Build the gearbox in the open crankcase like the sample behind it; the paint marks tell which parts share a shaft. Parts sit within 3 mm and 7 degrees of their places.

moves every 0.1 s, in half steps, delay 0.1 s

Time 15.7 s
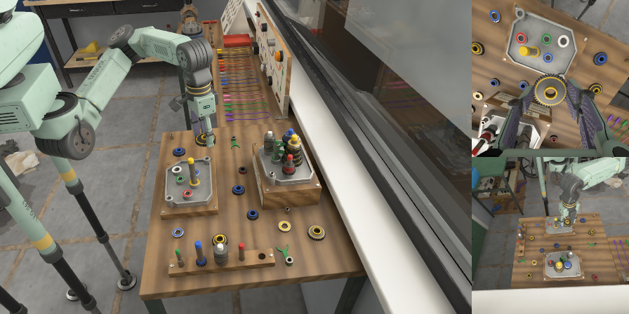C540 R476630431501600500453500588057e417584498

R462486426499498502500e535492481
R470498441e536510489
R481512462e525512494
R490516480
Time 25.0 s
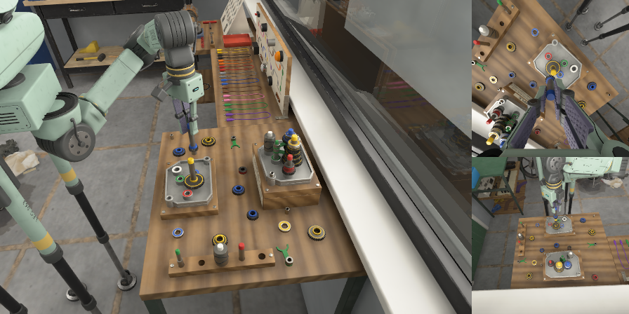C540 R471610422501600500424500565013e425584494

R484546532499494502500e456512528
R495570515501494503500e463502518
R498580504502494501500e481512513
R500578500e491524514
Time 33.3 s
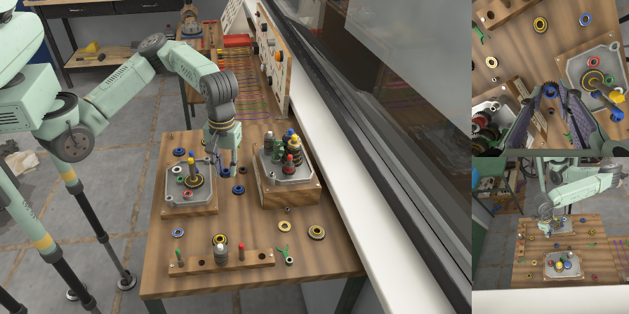C540 R491637410501600499405501531028e439588486

R428454554501490503500
R428464554501490503500
R434478550499490502500
R444498542500492500500
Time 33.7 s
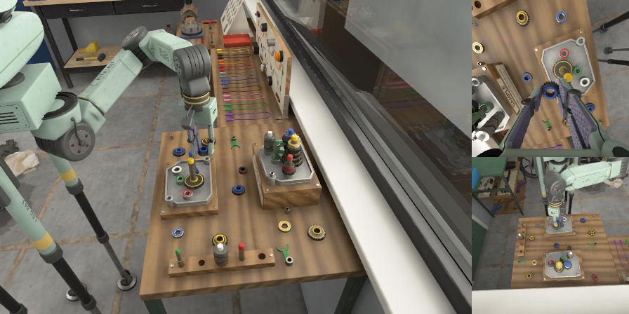C540 R476628422501600500403501524028e423586496

R456516532502494501500
R476526517501496503500
R492526507
R497516501
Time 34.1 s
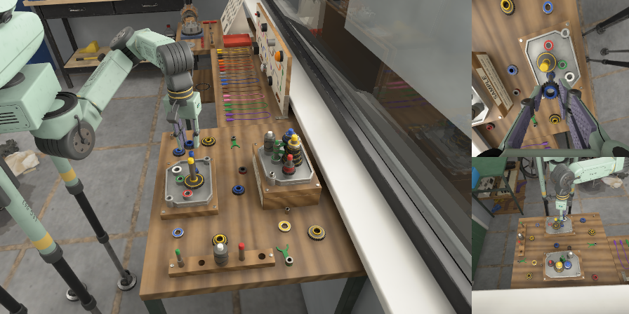C540 R468631427500600500402500520028e417589500

hold
R500500500
hold
hold
R502506501
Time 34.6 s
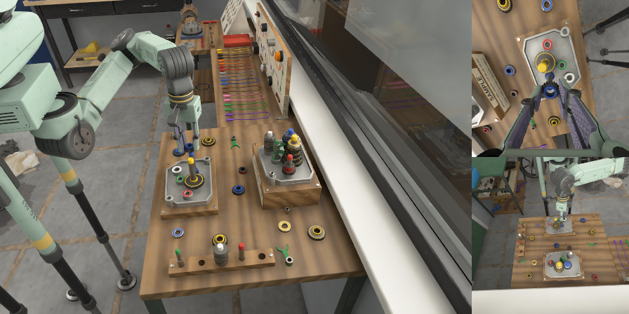C540 R468633428500600500402500520028e417589500

R504512502
R502514501
R500516500
R500520500
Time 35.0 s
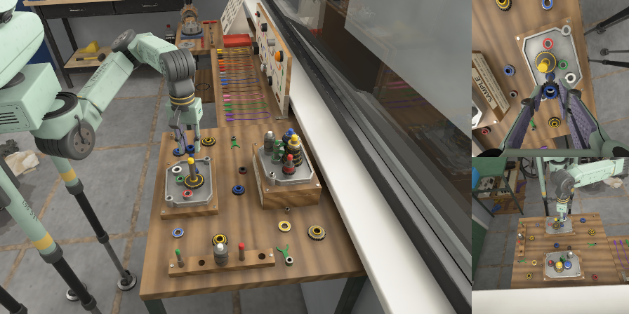C540 R468635428500600500402500520028e417591500

R500526500
R500534500
R500542500
R500544500
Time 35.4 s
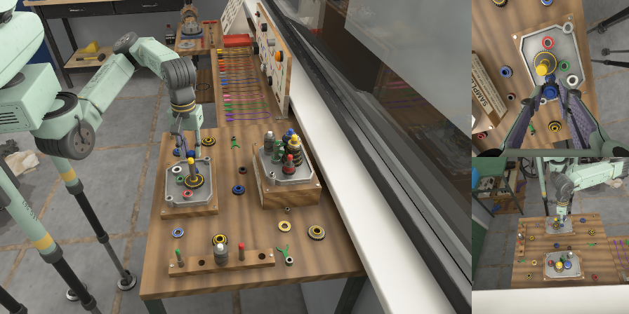C540 R468642428500600500402500520028e418594501

R500540500
R500534500
R500526500
R500518500
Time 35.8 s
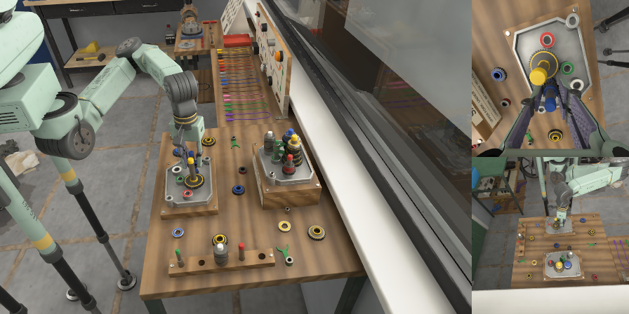C540 R468650428500600500402500520028e418597502

R500512500
hold
hold
hold
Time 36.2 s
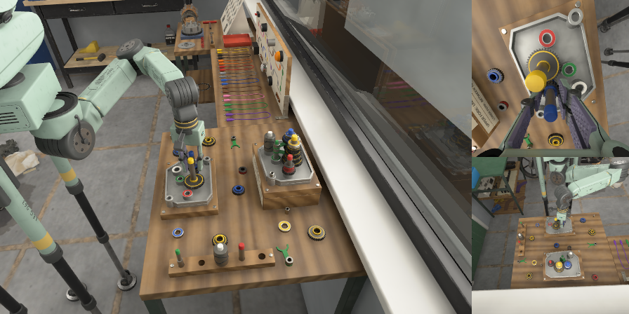C540 R468653428500600500402500520028e418598502

R500500500500500500510
R500500500500500500508
hold
hold
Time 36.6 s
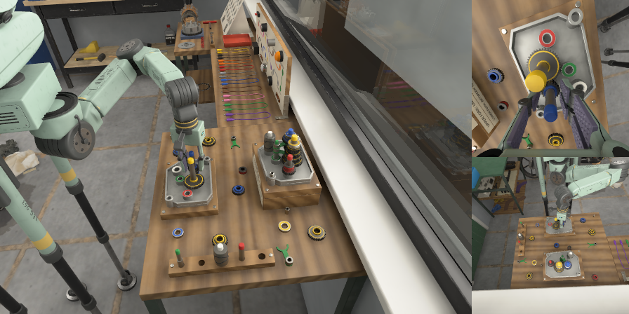C540 R468653428500600500402500520037e418598502

hold
hold
R500478500
R500454500
R500432500
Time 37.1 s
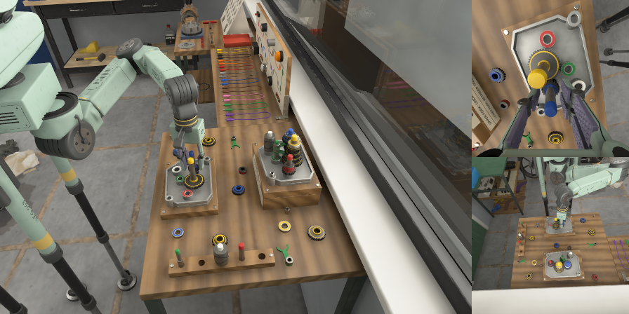C540 R468648428500600500402500520037e418596502

R499422502
R500428509
R501446521
R505476540
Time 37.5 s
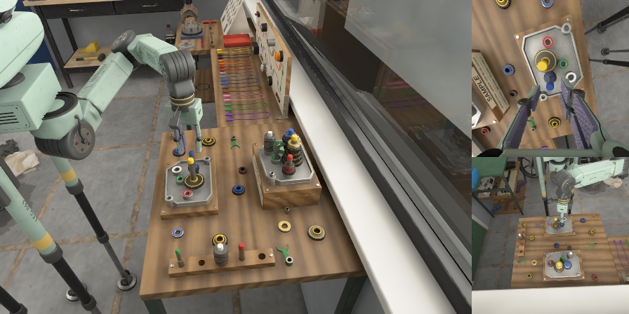C540 R468633430500600500402500520037e416590501

R506504561500500500508
R508528577e451528523
R508542586500500500515e436510518
R508550590e434512517
